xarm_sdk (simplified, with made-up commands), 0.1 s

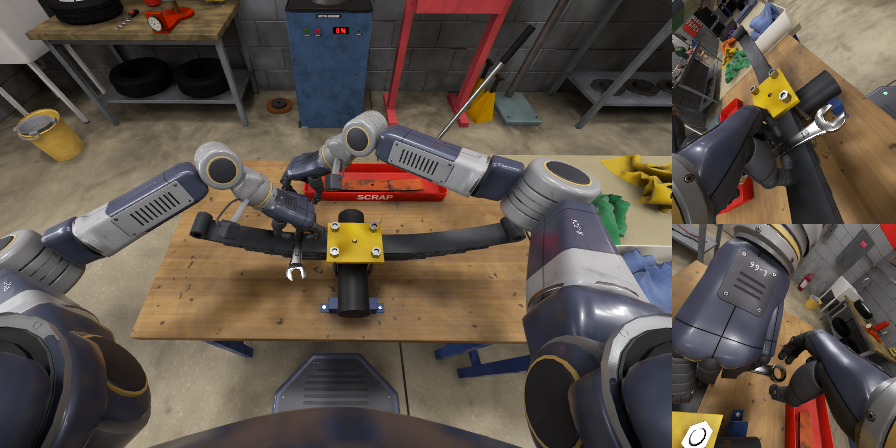R 507 82 164, 0 10 -100, 27 96 9, 42, tips 15 18 125, 23 75 126, 6 75 126, -10 41 66, -21 39 60. L 398 85 146, 0 3 -100, 1 100 3, 19, tips 17 -23 107, 17 -71 108, 6 -43 74, -10 -40 66, -21 -39 59. Base. Head 0 56. Camera 105 1 644, 56 0 -83, 0 -100 0
right.set_servo_cartesian([506.9, 81.8, 164.2, 174.6, -1.5, 164.6])
right.set_gripper_position(371)
right.move_thumb(15.3, 18.3, 124.7)
right.move_index(23.3, 75.2, 125.7)
right.move_middle(6.5, 75.2, 125.7)
right.move_ring(-9.9, 40.7, 66.3)
right.move_little(-20.9, 38.7, 59.8)
left.set_servo_cartesian([398.0, 85.1, 145.9, 178.4, 0.2, 179.6])
left.set_gripper_position(165)
left.move_thumb(16.9, -23.4, 106.5)
left.move_index(16.7, -70.9, 107.9)
left.move_middle(6.0, -43.3, 73.9)
left.move_ring(-9.9, -40.3, 65.8)
left.move_little(-20.9, -39.4, 59.3)
base.move(0.0, 0.0, 0.0)
head.move(0.1, 56.1)

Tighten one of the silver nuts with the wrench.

right.set_servo_cartesian([508.1, 81.3, 152.5, 174.6, -1.4, 164.6])
right.move_thumb(15.3, 18.6, 124.7)
right.move_middle(6.5, 75.1, 125.7)
right.move_ring(-9.9, 40.7, 65.7)
right.move_little(-21.2, 39.1, 59.6)
left.set_servo_cartesian([398.2, 84.3, 146.7, 178.4, 0.2, 179.6])
left.set_gripper_position(166)
left.move_thumb(16.7, -23.2, 106.5)
left.move_index(16.8, -71.3, 108.2)
left.move_middle(6.0, -43.7, 73.2)
left.move_little(-20.6, -39.4, 59.3)
base.move(0.0, -0.1, 0.0)
